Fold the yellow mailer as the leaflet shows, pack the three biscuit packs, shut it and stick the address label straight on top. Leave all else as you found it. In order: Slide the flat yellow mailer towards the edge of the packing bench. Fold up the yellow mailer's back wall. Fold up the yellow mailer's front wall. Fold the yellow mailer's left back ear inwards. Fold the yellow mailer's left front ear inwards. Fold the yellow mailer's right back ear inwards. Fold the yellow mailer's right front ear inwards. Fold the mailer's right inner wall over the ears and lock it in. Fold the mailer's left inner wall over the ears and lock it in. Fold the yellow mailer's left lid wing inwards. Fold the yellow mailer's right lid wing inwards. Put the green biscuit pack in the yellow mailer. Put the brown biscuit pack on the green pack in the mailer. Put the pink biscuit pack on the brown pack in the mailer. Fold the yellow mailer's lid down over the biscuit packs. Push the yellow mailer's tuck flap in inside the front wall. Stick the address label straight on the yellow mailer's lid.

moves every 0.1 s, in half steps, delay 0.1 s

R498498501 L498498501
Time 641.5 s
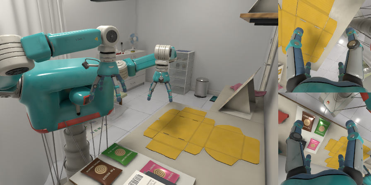C520 R469562413500600500579500561126t500427623i572500623m500572623r428500623e409521375 L526580460500600500421500439126t500573623i573500623m500427623r427500623e543540529

Lt500503499i503500499m500497499r497500499
Lt500512494i512500494m500488494r488500494
Lt500523485i523500485m500477485r477500485
Lt500526480i528500479m500472479r472500479
Lt500520482i522500480m500478480r478500480
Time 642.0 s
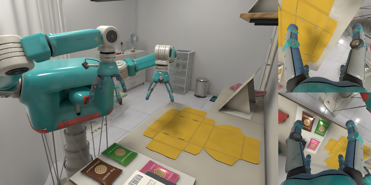C520 R469562413500600500579500561126t500427623i572500623m500572623r428500623e409521375 L526580460500600500421500439126t500589614i587500615m500413615r413500615e543540528

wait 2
Lt500504496
hold
Rt500499500i501500500m500501500r499500500
Rt500493497i507500497m500507497r493500497 Lt500502497
Rt500482490i518500490m500518490r482500490
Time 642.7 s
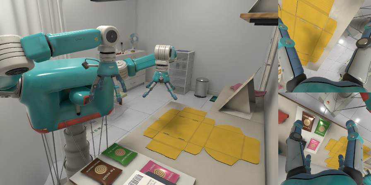C520 R469562413500600500579500561126t500427623i573500623m500573623r427500623e409521375 L526580460500600500421500439126t500604600i602500602m500398602r398500602e543540528

Rt500474481i527500481m500527481r473500481
Rt500475479i526500478m500526478r474500478 Lt500501499
hold
hold
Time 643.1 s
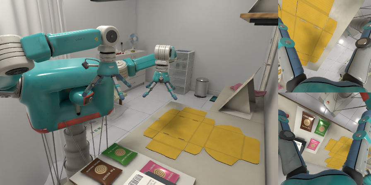C520 R469562413500600500579500561126t500399604i599500605m500599605r401500605e409521375 L526580460500600500421500439126t500605599i602500602m500398602r398500602e543540528

hold
hold
L489510483494472500500t500497503i499500501m500501501r501500501
L478522465490442502500t500496504
L475528456488432502500i499500501r501500501
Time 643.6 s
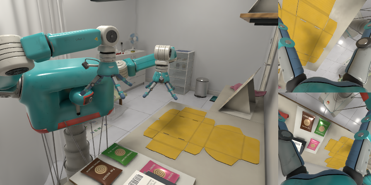C520 R469562413500600500579500561126t500396600i602500603m500602603r398500603e409521375 L525581458500600498426499433126t500604600i602500603m500398603r398500603e543541528

L475528456487430500500t500499500
L474526459485430501500t500502498m500499499
R499496503 L473526457486430503500
L473528457486430503500t500505495i503500497m500498497r497500497
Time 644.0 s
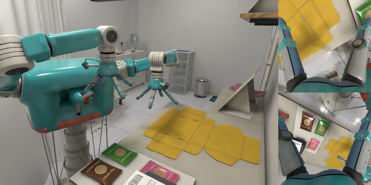C520 R469562413500600500579500561126t500396600i602500603m500602603r398500603e409521375 L520588448502599489469491406126t500598607i599500606m500401606r401500606e546544520

L473528457487430500500t500496505i492500508m500509508r508500508
L473528457487430500500t500497502i501500499m500500499r499500499e507512444
L473528457486430503500i500500499m500497497r500500499
L475526456486430503500i503500497r497500497
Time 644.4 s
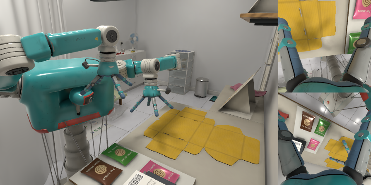C520 R469561413500600500579500561126t500395600i602500603m500602603r398500603e409521375 L515594438509598483519481404126t500598606i596500609m500406611r404500609e547547509

L476526458488434502500
L484514474492460501500m500498498
hold
hold
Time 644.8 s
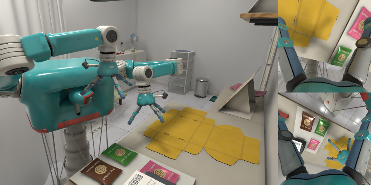C520 R469562413500600500579500561126t500395600i602500603m500602603r398500603e409521375 L510600430515597480558475422126t500598606i599500606m500401605r401500606e547551497

L499498503500500500500t500492506i488500509m500507506r512500509
Lt500499500i499500500m500499499r501500500
Lt500497502i497500503m500501500r503500503
R500498500499500498500 Lt500504497i506500495m500496496r494500495
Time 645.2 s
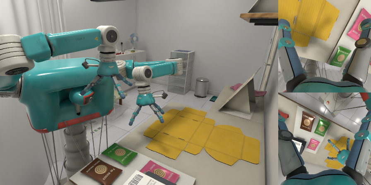C520 R469562413500600500579500561126t500395599i602500603m500602603r398500603e409520375 L510600430515597479558474423126t500594609i593500611m500405610r407500611e547551497

R506500498498504494500 Lt500503498m500498498
R514500492496506491500
R521502488497510486500
R528502483497512480500
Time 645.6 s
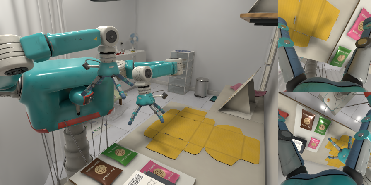C520 R471562412504600499581498559126t500395599i602500603m500602603r398500603e409520374 L510600430515597479558474423126t500598606i598500606m500401606r402500606e547551497

R535502478495514476500
R541498474493516471500
R546496470494518466500
R551492466493518460500
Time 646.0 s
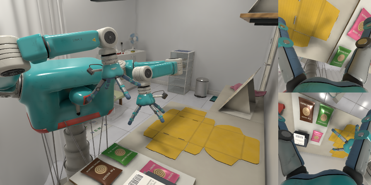C520 R479563407520598494585485551126t500395599i602500602m500602602r398500602e407521373 L510600430515597479558474423126t500598606i599500606m500401606r401500606e547551497

R555486464494516455500
R558478461495514453500
R557470464496510450500e478502482
R556462466497506446500e474500482
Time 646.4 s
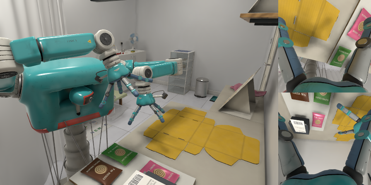C520 R492560399549586486582461541126t500395599i602500602m500602602r398500602e404522369 L510600430515597479558474423126t500598606i599500606m500401606r401500606e547551497

R551454472498500443500e473504478
R545448479498494443500e474510476
R536442488496488444500e472508476
R525440499494480445500e470508477
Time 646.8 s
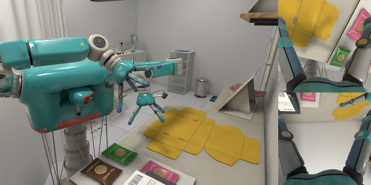C520 R504550393579560485560432542126t500395599i602500602m500602602r398500602e399523365 L510599430515597479558474423126t500598606i599500606m500401606r401500606e547551497

R513438512493472447500e467510476
R498442524492466452500e467514476
R486448535488460457500e465516475
R471458543483454461500e465518475
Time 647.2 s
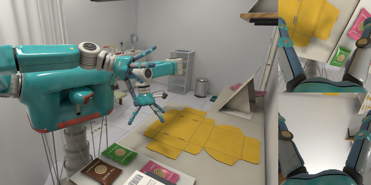C520 R508537395597525500521418553126t500395599i602500602m500602602r398500602e392525360 L510600430515597479558474423126t500598606i599500606m500401606r401500606e547551497

R457470550477450466500e463518476
R444486555473448474500e462516478
R434504557469448480500e462520478
R424524554465448486500
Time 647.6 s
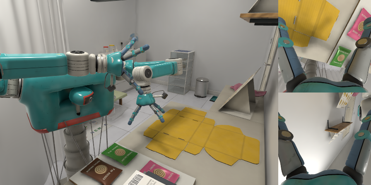C520 R499531406594504533480427565126t500395599i602500602m500602602r398500602e384528355 L510600430515597479558474423126t500598606i599500606m500401606r401500606e547551497

R420544547460448491500e461518483
R414564539457452499500e462520484
R412580527453456507500e462522484
R412590512451460512500e463518486
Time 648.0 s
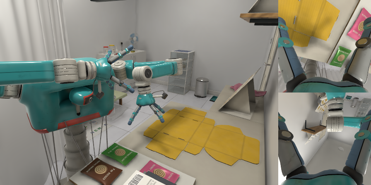C520 R482540417576512563450448570126t500395599i602500602m500602602r398500602e375532351 L510600430515597479558474423126t500598606i599500606m500401606r401500606e547551497

R415598496448464515500e462514489
R416604481447470518500e462516491
R418604465446476521500e463514493
R421598451445482523500e464510494
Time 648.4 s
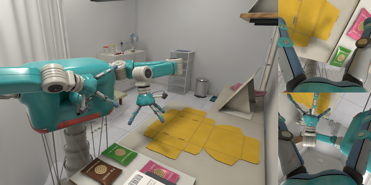C520 R463563416555545570436469570126t500395599i603500602m500602602r397500602e367536349 L510600430515597479558474423126t500598606i599500606m500401606r401500606e547551497

R428594440445488523500e466510496
R433584429445492523500e469510497
R437572423446496522500e471510498
R441560422450500521500e472506500
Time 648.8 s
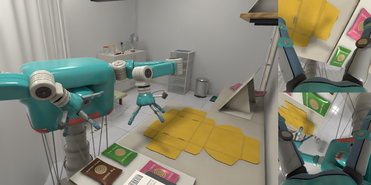C520 R447584402539578550433487573126t500395599i603500602m500603602r397500602e359538348 L510600430515597479558474423126t500598606i599500606m500401606r401500606e547551497

R446548420452504520500e477506500
R451536422455506517500e479504501
R455528427459508516500e481506501
R458520435463508514500e483508500
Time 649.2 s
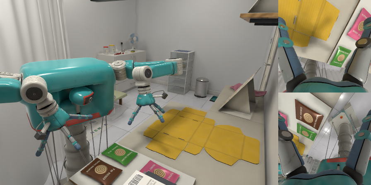C520 R435596384527594518435504576126t500395599i603500602m500603602r397500602e353540348 L510600430515597479558474423126t500598606i599500606m500401606r401500606e547551497

R463512441466508511500e484502502
R468508448471508509500e484502502
R473504457475508507500e487504500
R478500465479506506500e494504500
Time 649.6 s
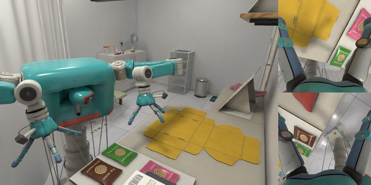C520 R427600370520598493439518577126t500395599i603500602m500603602r397500602e349541348 L510600430515597479558474423126t500598606i599500606m500401606r401500606e547551497

R484498474484504504500
R489498483490504502500
R493498492
R497496499498500501500
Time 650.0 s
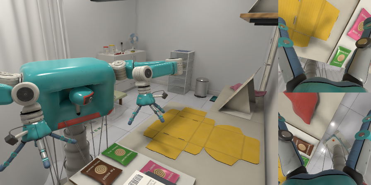C520 R423600364516597480441525577126t500395599i603500602m500603602r397500602e347541348 L510600430515597479558474423126t500598606i599500606m500401606r401500606e547551497

hold
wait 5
R499496503
hold
R498496501
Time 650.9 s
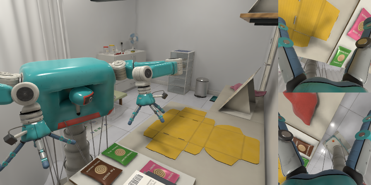C520 R423600364516597480441526577126t500395599i603500601m500603601r397500601e347541348 L510600430515597479558474423126t500598606i599500606m500401606r401500606e547551497

hold
hold
R499490503e503514497 L498490501e501504497
R499474503e502520493 L498474501e500504496
R498458501e502512493 L498458501e499496496
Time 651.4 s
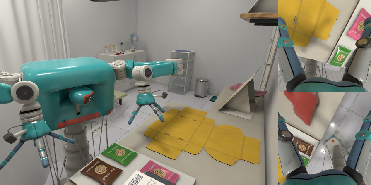C520 R423598364516597480441526577126t500395599i603500601m500603601r397500601e347542348 L510598430515597479558474423126t500598606i599500606m500401606r401500606e547551497

R498450501e503502497 L501450502e497488497
R499452503e506498498 L499450503e497486497
R500460500e506500498 L501458502e497488497
R500472500e507510497 L500474500e496498495
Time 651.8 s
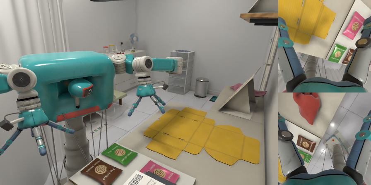C520 R423588364516597480441526577126t500395599i603500601m500603601r397500601e347543347 L510588430515597479558474423126t500598606i599500606m500401606r401500606e547549497

Re506518498 Le499512498
hold
hold
hold
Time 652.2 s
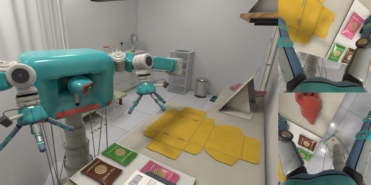C520 R423586363516597480441526577126t500395599i603500601m500603601r397500601e348545347 L510587430515597480558475423126t500598606i599500606m500401606r401500606e547550496

hold
B500500499
B500500494
B500500485
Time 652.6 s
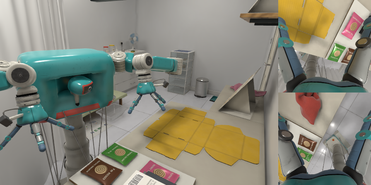C520 R423586363516597480441526577126t500395599i603500601m500603601r397500601e348545347 L510586430515597479558474423126t500598606i599500606m500401606r401500606e547550496

B500500475
R496498501 L496496501 B500499466
B500498458
B500497451
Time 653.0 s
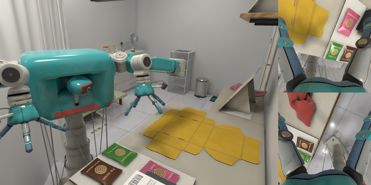C520 R415586363514597478448526581126t500395599i604500601m500604601r396500601e340545351 L507586423514597478552474419126t500598606i599500606m500401606r401500606e548550487

R498498501 L499498498 B500495445
B500494438
B500492433
B500490429
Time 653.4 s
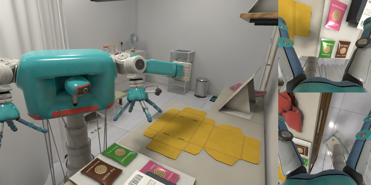C520 R397586364511597476462526589126t500395599i604500601m500604601r396500601e323545364 L498586407510597476538474411126t500598606i599500606m500401606r401500606e550550465

B501487424
R497498500500502500500 B502485421
L499498499 B502483420
B502480423
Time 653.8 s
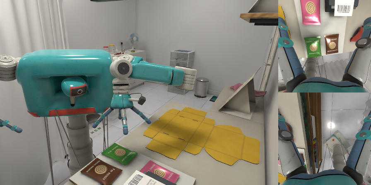C520 R373586370505597475485526595126t500395599i604500601m500604601r396500601e302545387 L482586388504597475516474405126t500598606i599500606m500401606r401500606e546550434

B501477425
B501474427
B501472428
B501469431
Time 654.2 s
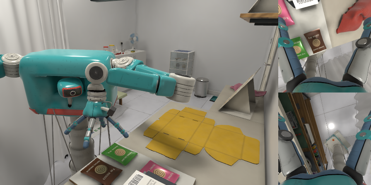C520 R351586381498597474509526596126t500395599i604500600m500604600r396500600e286545415 L461586372498597475492474404126t500598606i599500606m500401606r401500606e534550401

B501467439
B500464444
B500461454
B499459458
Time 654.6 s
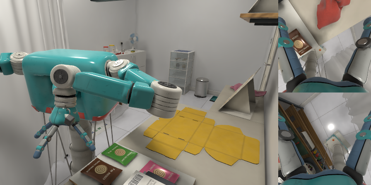C520 R334586394493597475529526592126t500395599i604500600m500604600r396500600e278545443 L440586362492597476471474408126t500598606i599500606m500401606r401500606e516550373

R500498500 B499457467
B498455475
L502498502 B497453480
B497452484
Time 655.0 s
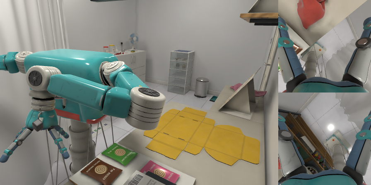C520 R326586402490597476540526588126t500395599i604500600m500604600r396500600e276545460 L426586357489597477460474412126t500598606i599500606m500401606r401500606e502550357

R501496504500498502500 B496452486
B496450498
R502496498 B491450502
B482450500
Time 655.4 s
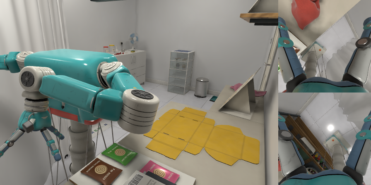C520 R324587404489597477541526587126t500395599i604500600m500604600r396500600e276545464 L423586356489597477458475413126t500598606i599500606m500401606r401500606e498550353

B470453481
R501496508 B460455474
B450456474
B442457474
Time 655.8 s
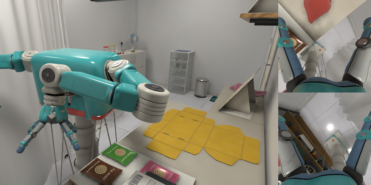C520 R331586412490597476538526589126t500395599i604500600m500604600r396500600e279545467 L432586368490597477461475411126t500598606i599500606m500401606r401500606e506550366

B436458474
B431460474
B428461474
B426462474
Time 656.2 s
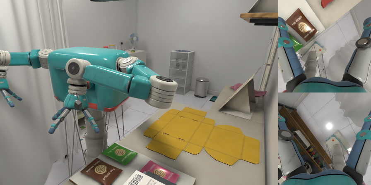C520 R342586436489597476538526589126t500395599i604500600m500604600r396500600e289545490 L442586392490597477461474411126t500598606i599500606m500401606r401500606e516550389

B428464473
B430465473
B436466473
B442467473
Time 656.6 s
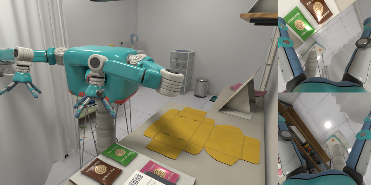C520 R353586461489597476538526589126t500395599i604500600m500604600r396500600e300545515 L454586417490597477461474412126t500598606i599500606m500401606r401500606e527550414

B451467473
B462468473
B472468473
B483468474
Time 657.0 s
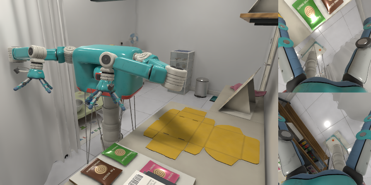C520 R360586477489596476538526589126t500395599i604500600m500604600r396500600e308545532 L460586433489597476461474412126t500598606i599500606m500401606r401500606e535550431

B492468476
B496468489
L500498498 B496467513
R506496501 B496467528
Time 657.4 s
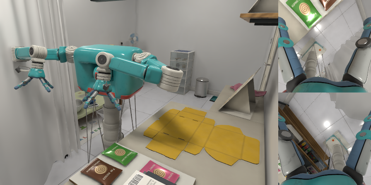C520 R357587481489597477542526587126t500395599i604500600m500604600r396500600e309545541 L456587433489597477458475413126t500598606i599500606m500401606r401500606e531550430

R506494503500500500500 B495468532
L500498502 B495470537
L502498500500498500500 B495471542
R502498500 L502498500 B495472548
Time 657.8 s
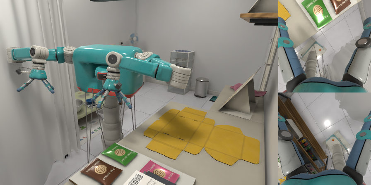C520 R364586473491597476532526591126t500395599i604500600m500604600r396500600e309545528 L468586436491597476467474409126t500598606i599500606m500401606r401500606e542550440

R502498500 B495474556
R502498501 B495476560
B495478565
L502498501 B495480569
